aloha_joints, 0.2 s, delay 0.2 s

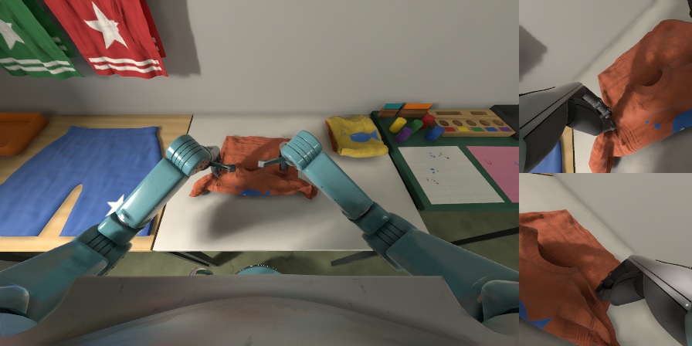R joints 35 14 -44 109 4 -96 49, 480 -83 849, -6 1 -100, 100 -7 -6, 0, tips 15 45 124, 22 51 126, 4 47 125. L joints 30 23 -39 117 9 -96 47, 464 143 850, -7 0 -100, -99 -7 7, 0, tips 16 -38 125, 22 -51 125, 4 -48 126. Torso joints 304. Base. Head 0 57. Camera 139 0 1345, 54 0 -84, 0 -100 0
[0.521, 0.399, -0.679, 2.039, 0.156, -1.670, 0.822, 0.00, 0.016, -0.038, 0.125, 0.022, -0.051, 0.125, 0.004, -0.048, 0.126, 0.604, 0.237, -0.774, 1.898, 0.065, -1.679, 0.861, 0.00, 0.015, 0.045, 0.124, 0.022, 0.051, 0.126, 0.004, 0.047, 0.125, 0.304, 0.000, 0.000, 0.000, 0.000, 1.000]

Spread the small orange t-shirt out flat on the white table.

[0.530, 0.396, -0.674, 2.045, 0.163, -1.686, 0.818, 0.00, 0.020, -0.075, 0.107, 0.019, -0.029, 0.114, 0.005, -0.036, 0.118, 0.616, 0.230, -0.767, 1.903, 0.076, -1.705, 0.854, 0.00, 0.015, 0.045, 0.123, 0.022, 0.049, 0.125, 0.003, 0.050, 0.126, 0.304, 0.000, 0.000, 0.000, -0.003, 1.000]
